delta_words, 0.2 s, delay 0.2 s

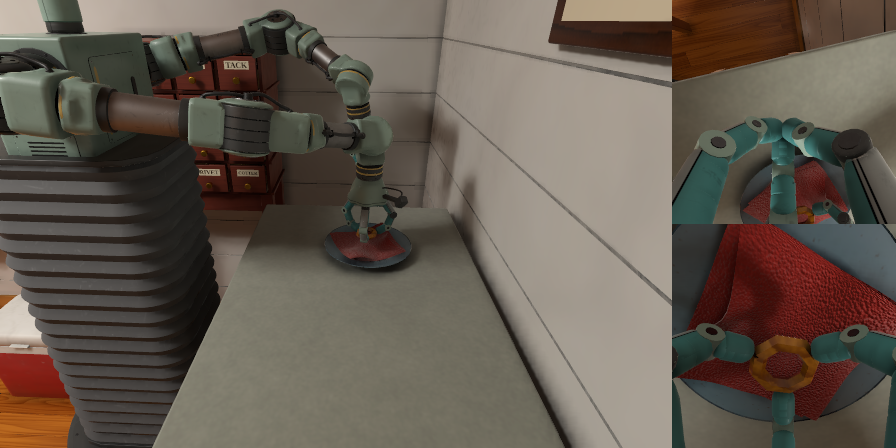R 76 457 807, 0 100 0, -95 0 -31, 45, tips 0 -32 133, 27 14 133, -26 14 133. L 87 360 1010, 18 98 12, 94 -21 26, 0, tips 0 6 146, 6 -5 147, -7 -5 147. Camera 500, 0 47 88, 100 -1 0

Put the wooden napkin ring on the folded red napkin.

R left 1 down 12 close 15t500503499i496498498m505498498 L right 0 tipaway 0t500496498i496503498m505503497
